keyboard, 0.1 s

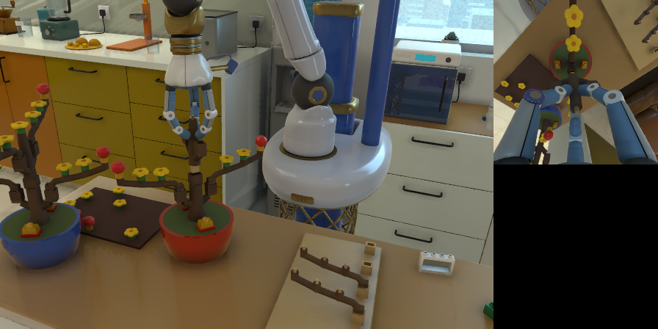R -99 313 824, 5 100 -7, -3 -7 -100, 13, tips 0 -15 146, 12 6 146, -13 7 146. Base. Camera 585, 1 42 91, 100 -1 0

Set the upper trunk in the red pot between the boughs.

> f3 x13
